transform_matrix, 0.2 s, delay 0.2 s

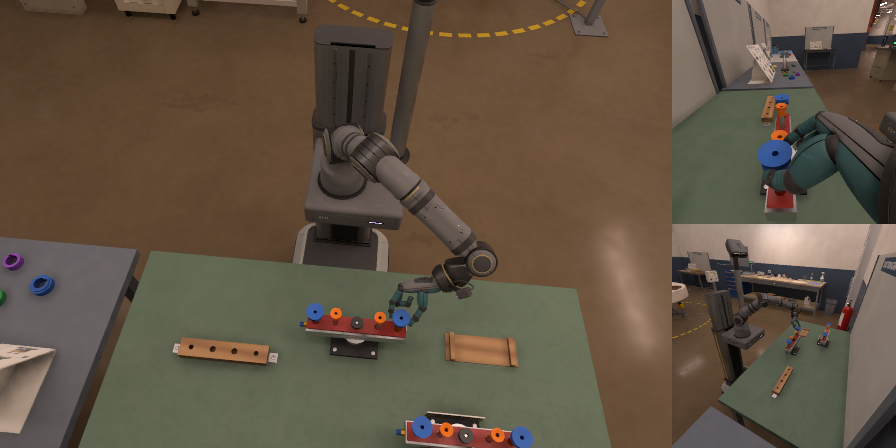R 521 178 165, 69 -24 -68, -33 -94 0, 18, tips 13 18 104, 13 61 106, 6 38 53. Base. Camera 900 58 1109, -54 -5 -84, -11 99 1
matrix: 0.647 -0.327 0.689 0.521 -0.221 -0.945 -0.242 0.178 0.730 0.004 -0.683 0.165; gripper: 0.018; thumb: 0.013 0.018 0.104; index: 0.013 0.061 0.106; middle: 0.006 0.038 0.053
base: 0.000 0.000 0.000

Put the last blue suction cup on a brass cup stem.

matrix: 0.642 -0.328 0.694 0.519 -0.199 -0.944 -0.262 0.180 0.741 0.030 -0.671 0.157; gripper: 0.004; thumb: 0.014 0.029 0.102; index: 0.014 0.049 0.103; middle: 0.006 0.037 0.053
